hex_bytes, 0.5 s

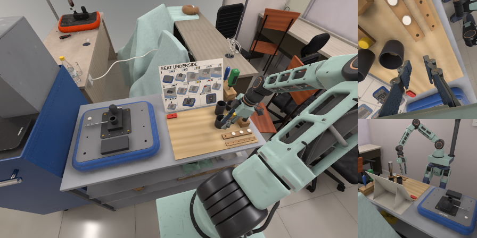R 252 653 492, -33 94 4, -10 0 -99, 33. Base. Camera 774, 0 78 62, 100 0 0

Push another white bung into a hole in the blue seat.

BD07FD8F57C483674BC35800800800
